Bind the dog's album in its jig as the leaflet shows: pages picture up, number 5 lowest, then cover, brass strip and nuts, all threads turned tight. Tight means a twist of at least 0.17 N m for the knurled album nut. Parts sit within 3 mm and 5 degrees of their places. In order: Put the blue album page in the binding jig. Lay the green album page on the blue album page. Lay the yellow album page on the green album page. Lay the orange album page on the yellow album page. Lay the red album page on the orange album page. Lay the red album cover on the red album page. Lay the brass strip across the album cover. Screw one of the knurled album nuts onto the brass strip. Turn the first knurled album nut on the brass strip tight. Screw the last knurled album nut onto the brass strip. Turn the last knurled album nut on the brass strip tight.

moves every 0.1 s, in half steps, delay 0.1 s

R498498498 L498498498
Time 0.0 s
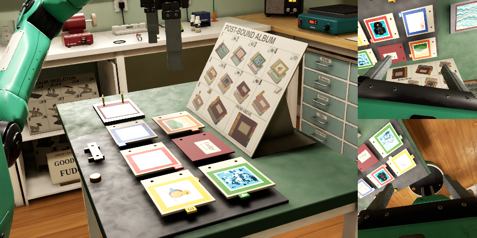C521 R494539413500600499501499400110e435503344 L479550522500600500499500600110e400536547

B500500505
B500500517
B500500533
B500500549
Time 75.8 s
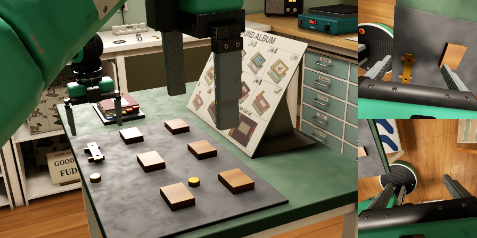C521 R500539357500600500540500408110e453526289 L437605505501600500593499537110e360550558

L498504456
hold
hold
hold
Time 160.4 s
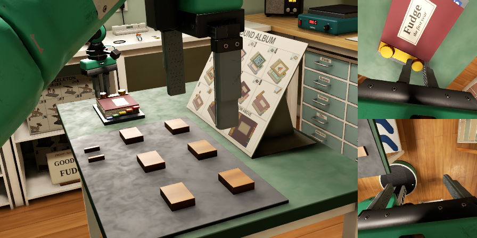C521 R500539357500600500540500408110e453526289 L426608590500600500417500445024e340574563

L498498500500606500500
L498498498500606500500
L498498498500606500500e502496500
L500498498500606500500
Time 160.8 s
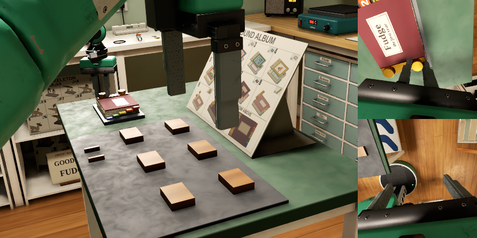C521 R500539357500600500539500408110e453526289 L426608590500600500402500519024e340575563

L500498500502606500500
L498498500502606500500
L498498500500606500500e504498500
L498498500500606500500
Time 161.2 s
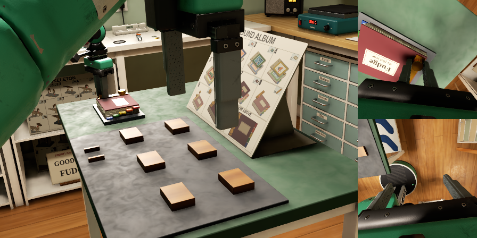C521 R500539357500600500540500408110e453526289 L426608590500600500443500582024e340575563

L500498498502604500500
L500498498502590500500
L500498498502578500500e504496500
L498498498502570500500
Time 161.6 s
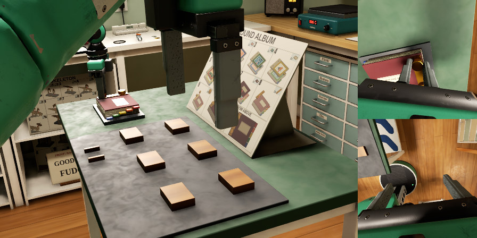C521 R500539357500600500540499408110e453526289 L426608590500600500509500600024e340575563

L498498498502564500500
L498498498502540500500
hold
L500498498500502500500
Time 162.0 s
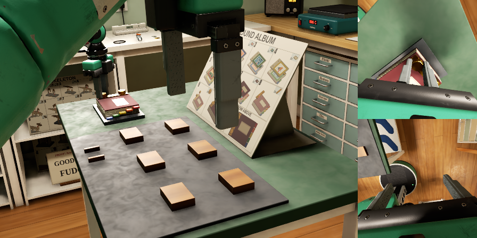C521 R500539357500600500540499408110e453526289 L426608590500600500545500590024e340575563

hold
hold
L500498498500522500500
L498498498500544500500e502496500
L498498498500554500500
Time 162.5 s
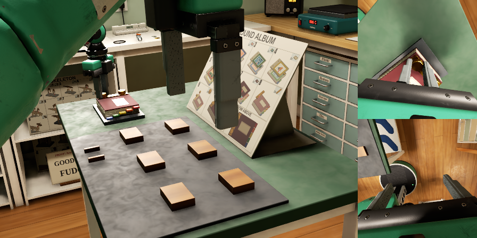C521 R500539357501600500540499408110e453526289 L426608590500600500550500587024e340575563

L498498498500556500500
L498498498500556500500
L500498498500554500500
L498498498500542500500
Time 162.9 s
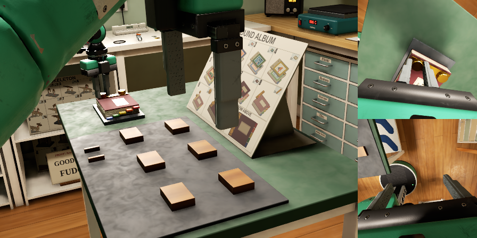C521 R500539357500600500539499408110e453526289 L426608590500600500579500561024e340575563

L498498498502526500500
L498498500502520500500e500492498
L498498498500518500500
L500498498500518500500
